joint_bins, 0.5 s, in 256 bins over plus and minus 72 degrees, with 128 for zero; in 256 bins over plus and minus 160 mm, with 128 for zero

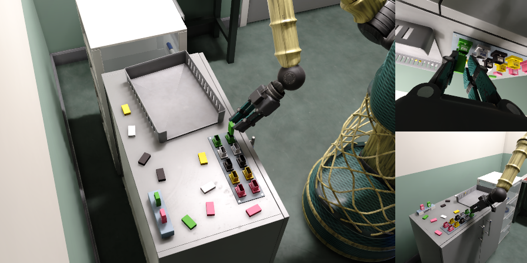R joints 146 38 16 139 -136 -57 -53, 637 -308 85, 66 -25 -71, 35 94 0, 23. Torso joints 533. Base. Camera 1398 350 1264, -41 -47 -78, -77 64 2

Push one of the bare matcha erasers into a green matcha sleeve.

126 128 128 128 125 127 130 30 128 128 128 128
